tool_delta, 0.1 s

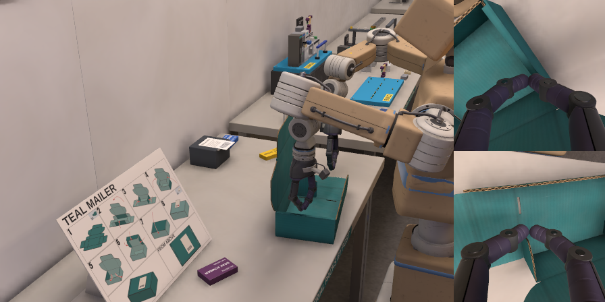R 307 744 1564, -5 94 -34, -40 -32 -86, 0, tips 0 -9 146, 0 8 147. L 187 755 1332, 0 100 0, -76 0 -65, 0, tips 0 6 145, 0 -8 146. Base. Camera 1662, -1 40 92, 100 3 0

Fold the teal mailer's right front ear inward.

R541475501493507489499t500503500i500495499 L501498500500500481500t500498499i500503499 B500500500
